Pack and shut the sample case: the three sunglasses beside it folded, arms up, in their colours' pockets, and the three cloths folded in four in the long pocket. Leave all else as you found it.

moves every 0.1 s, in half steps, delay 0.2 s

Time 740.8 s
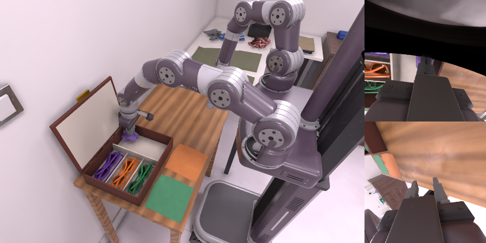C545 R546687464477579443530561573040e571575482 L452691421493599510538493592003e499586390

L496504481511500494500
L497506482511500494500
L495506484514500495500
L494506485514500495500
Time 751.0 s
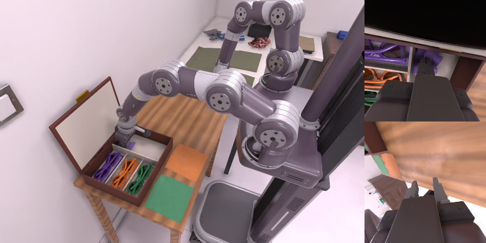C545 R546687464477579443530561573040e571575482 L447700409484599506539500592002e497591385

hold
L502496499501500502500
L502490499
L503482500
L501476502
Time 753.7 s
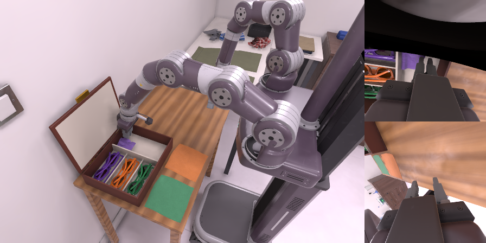C545 R546687464477579443530561573040e571575482 L448692419483598507539500592010e500586390

L490498483
L490500483499500498500
L492506489
L495512494
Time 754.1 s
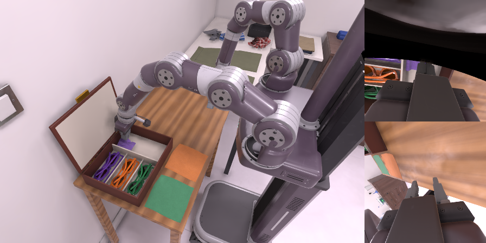C545 R546687464477579443530561573040e571575482 L446692416484598507539500592005e499586388

L499516498
L500516500
L504516502500500500505
L504514505500500500505
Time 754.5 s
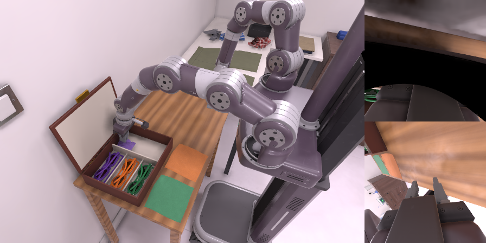C545 R546687464477579443530561573040e571575482 L445695415484599507539500592005e497589387

L505512506500500500497
L505508504
hold
hold
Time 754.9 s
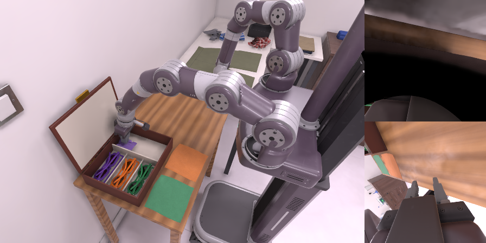C545 R546687464477579443530561573040e571575482 L445698416485599506539500592002e497592388

L502498499
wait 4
L502500499501500502500
L500502500
L501504502
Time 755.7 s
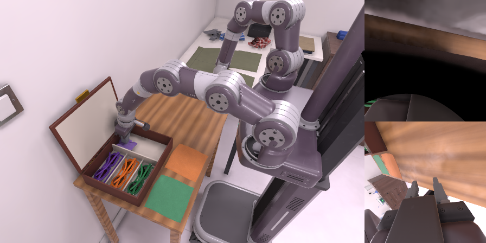C545 R546687464477579443530561573040e571575482 L445699416484599506539500592002e498593389

hold
L503502500
L502502499
L502504499
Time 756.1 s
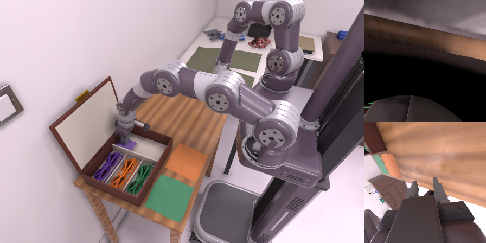C545 R546687464477579443530561573040e571575482 L445699417484598507539500592002e498593389

L502504499
L503504500
L503504500
L503504500
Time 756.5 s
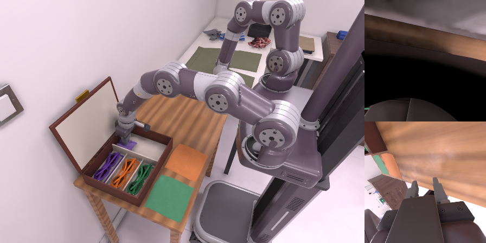C545 R546687464477579443530561573040e571575482 L445700417484598507539500592002e498594389

L502498499
hold
L500500497
hold
hold
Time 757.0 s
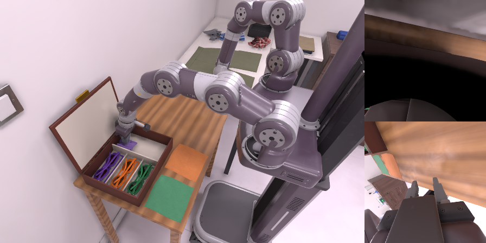C545 R546687464477579443530561573040e571575482 L445700417484598507539500592002e498594389

hold
L503492498
L503484498
L503474498
L506466498500500500510
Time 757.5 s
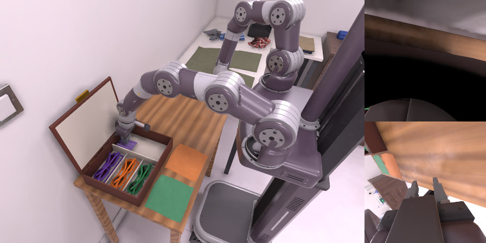C545 R546687464477579443530561573040e571575482 L446700417484598507539500592002e498594389

L508462497
L511464494500500500526
L514466492
L518468491500500500540
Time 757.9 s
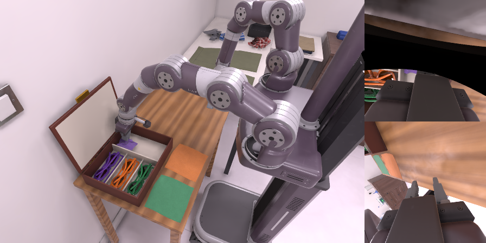C545 R546687464477579443530561573040e571575482 L446694417484598507539500592002e499588389

L523472488
L523474488500500500508
L522480489
L517486492
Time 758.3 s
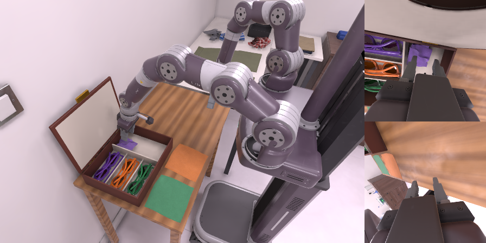C545 R546687464477579443530561573040e571575482 L450688415483598507539500592042e501580388

L509492496
hold
hold
hold
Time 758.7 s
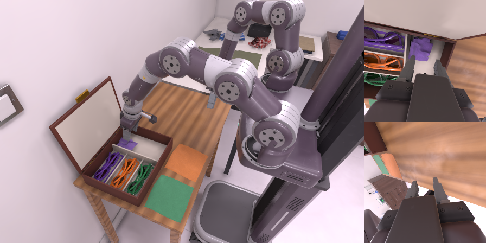C545 R546687464477579443530561573040e571575482 L453685414483598507539500592050e502575387

hold
R500496490503494500500 L510494493500506500500
R497496482505488504500 L518488487500514500500
R494494472508482504500 L524482479497522500500
R492494466511478504500 L534480475497528500500
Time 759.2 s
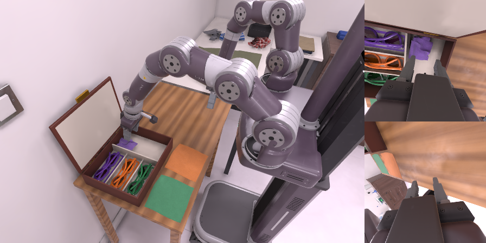C545 R546687462479580444528560575040e571574481 L454684413484598507541500591050e502575387

R491494464512476506500 L537478472497532500500
R491494464513474508500 L537480472497532500500
R491494464512474506500 L538482474496532498500
R491494464512474506500 L539484476498532497500
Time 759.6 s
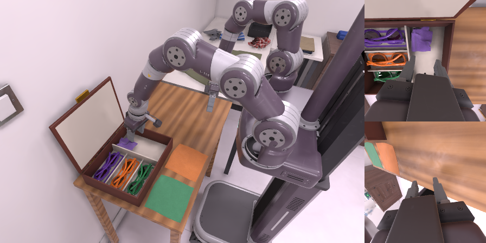C545 R544686456484583447513555582040e568572475 L461680408485599509559502581050e505568384

R489496466512474506500 L539488476498532497500
R489496466510474507500 L540490473497532500500
R489496466510474507500 L540494473497532500500
R489496466512476506500 L540496473497532500500
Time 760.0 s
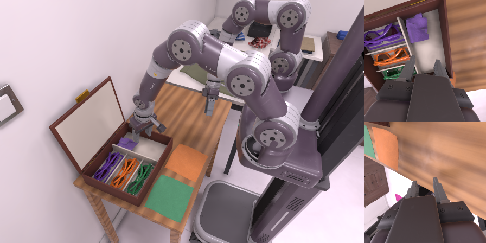C545 R542685449490587452495547588040e565569467 L469677403489599510576502565050e508562381

R489498466512476506500 L541500474496532498500
R490498467512474506500 L542500473496532498500
R490498467510474507500 L542500473497532500500
R489498468510474507500 L544502472499532498500
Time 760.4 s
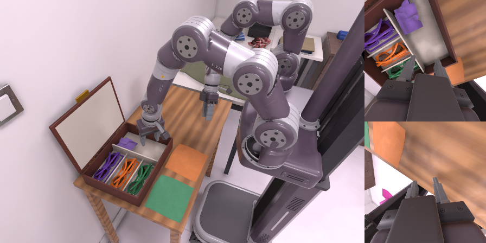C545 R540685442495591458477539589040e562567458 L477677398492599510589503545050e510558378

R489498468512474506500 L544502472498532497500
R488498467512474506500 L543504470496532498500
R488498467512476506500 L544504472497532500500
R487498470511476504500 L544504472497532500500
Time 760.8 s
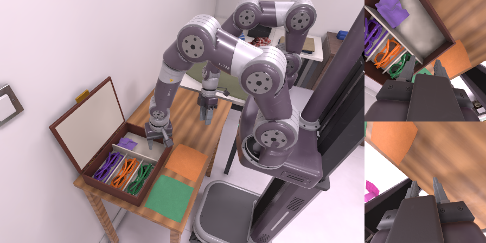C545 R537685435498594466458530586040e561566451 L486677393495599511597502524050e513556375

R487498470511474504500 L542504473497532500500
R486500468510474507500 L541506474497532500500
R484502462510474507500 L540506477496532498500
R481506454510474507500 L537506480496532498500
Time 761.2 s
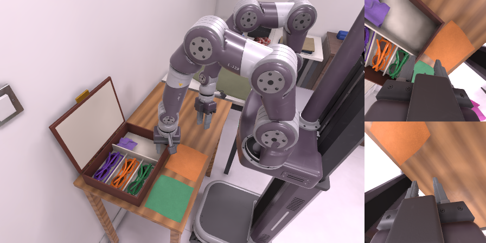C545 R534685429500596474442522578040e558565443 L494679387497599510600502501050e517556372

R478512451512474506500 L534508482499532498500
R478518451512476506500 L532512483499532498496
R478524451510476507500 L535524484497530500500
R478528451510474507500 L539540486497528500500
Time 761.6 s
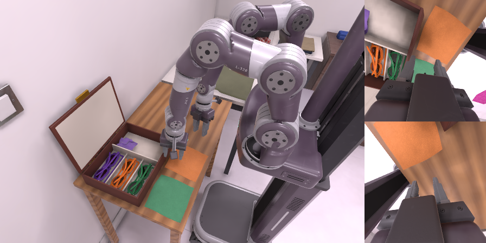C545 R530688419500598482427512568040e555565434 L501681383501600509597501477050e520557370

R477530452510474507500 L538556491497522500497
R478532454510476507503 L532564496499518498496
R481528462509480506500 L523556500500514500500
R487520472505484504500 L516540501500510500500
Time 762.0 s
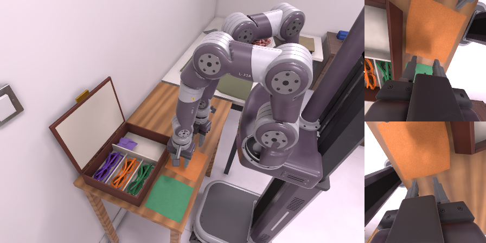C545 R526694409498600490416504554040e548570423 L509690381503600506592500460042e522564370

R495508486502492503500 L508520501
R499500496
hold
hold
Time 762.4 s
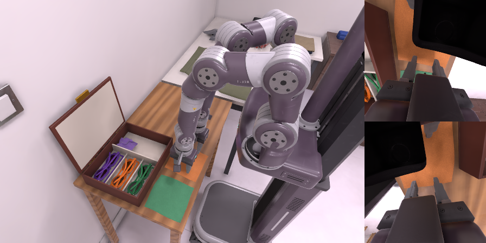C545 R523698405497600494411500546043e544574416 L511698381504600506589500454042e523572371

hold
hold
L503498500
hold
R502498503 L504498502
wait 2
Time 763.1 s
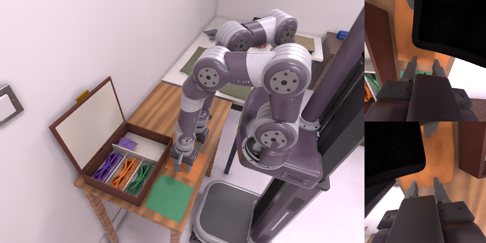C545 R523698405496600494411500546043e544574416 L511698381503600506589500454042e523573371

hold
R502508499 L501506502
R500516500 L498514501
R500520500 L497518502
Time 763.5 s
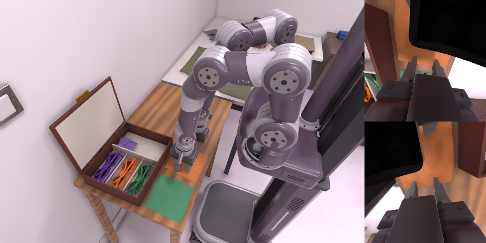C545 R523698405496600494411500546043e544574416 L511698381503600506589500454042e523573371

R499518498500500500500 L497516502
L501510502
R500502500500500500500
hold
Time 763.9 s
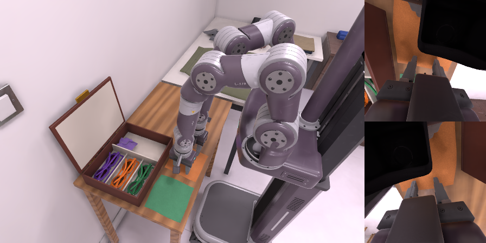C545 R523702405497600494411500546043e543578416 L510702381504600506589500454042e522576371

hold
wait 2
L500498500
hold
hold
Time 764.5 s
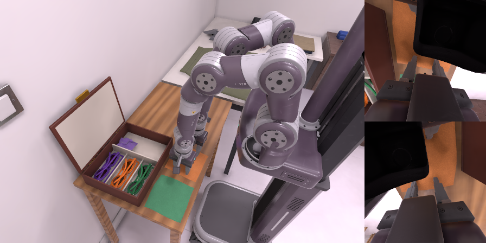C545 R523702405497600494411500546043e542578416 L510702381503600506589500454042e522577371

hold
R503500500 L501500502
R503502500 L501502502
L503504500
R500504500 L503504500
R502504499
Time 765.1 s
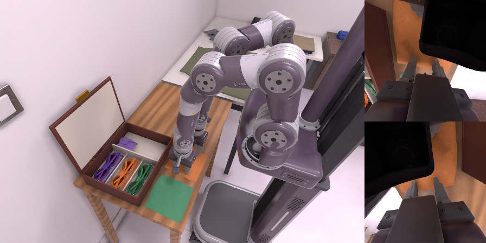C545 R523702405497600494411500546043e542578415 L510702382503600506589500454042e522577371

R503504500 L503502500
R503504500500500500497 L503504500
L503504500
L502504499
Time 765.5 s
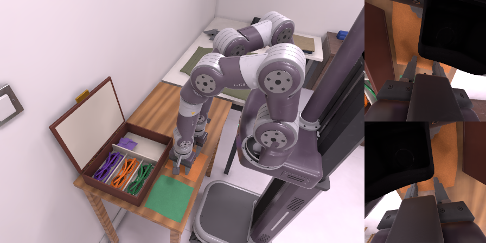C545 R523703404497600494411500546043e542579415 L510703382503600506589500454042e522578372

hold
R501502502500500500497 L501504502500502500495
hold
L502502499500500500500
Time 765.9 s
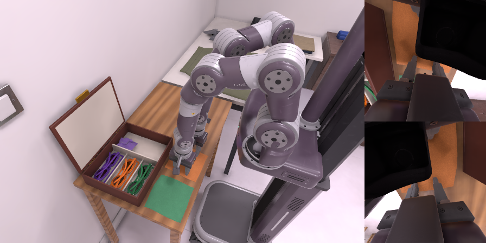C545 R523703404497600494411501546037e542579415 L510703382503600506589500454042e522578372

hold
R501504502
L501502502
R501502502501500502496 L501502502500500500496
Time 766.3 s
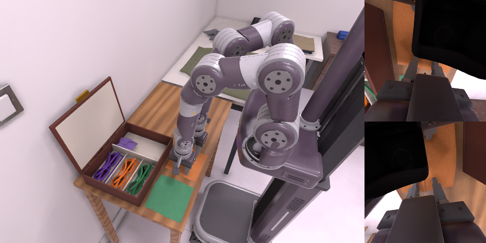C545 R523703405498600494411501546037e542579415 L510703381503600506589500454037e522578372

hold
R502504499 L500504500500500500497
hold
R501504502500500500495 L500502500500500500497
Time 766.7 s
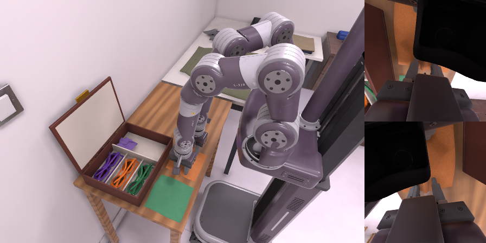C545 R523703405497600494411500546033e542579415 L510703382503600506589500454030e522578372

R501502502
hold
R500504500
R500504500498500501496 L503504500500500500496
